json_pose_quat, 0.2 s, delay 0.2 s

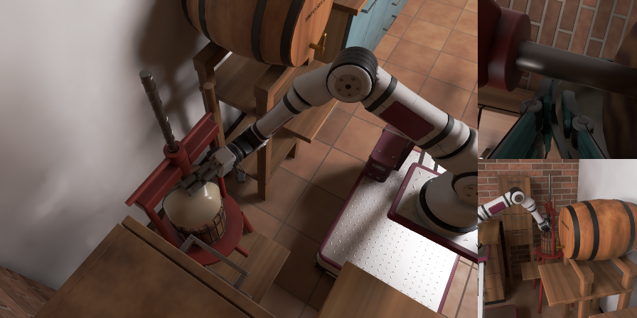R 672 -612 973, 97 -22 3, -2 -24 -97, 8. Camera 933 -220 1785, -42 -34 -84, -56 83 -6
{"arm": {"position": [0.672, -0.612, 0.973], "rotation": [0.379, -0.495, 0.488, -0.611], "gripper": 0.008}}

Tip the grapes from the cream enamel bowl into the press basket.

{"arm": {"position": [0.672, -0.614, 0.976], "rotation": [0.399, -0.469, 0.499, -0.610], "gripper": 0.001}}
